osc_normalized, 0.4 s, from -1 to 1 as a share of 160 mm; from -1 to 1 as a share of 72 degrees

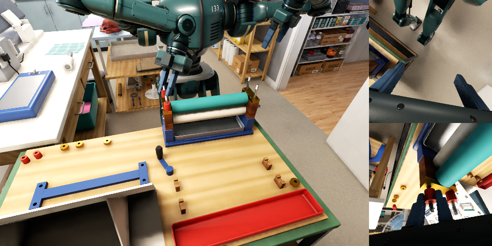R 370 -192 197, 36 -41 -84, 74 67 0, 20. L 249 263 277, -23 -11 -97, -45 89 0, 94. Base. Camera 934 -265 548, -73 18 -66, 25 97 -1

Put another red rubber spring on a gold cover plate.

[0.003, 0.002, -0.055, 0.000, 0.000, 0.000, 0.80, 0.000, 0.000, 0.000, 0.000, 0.000, 0.000, -0.72, 0.000, 0.000, 0.000]
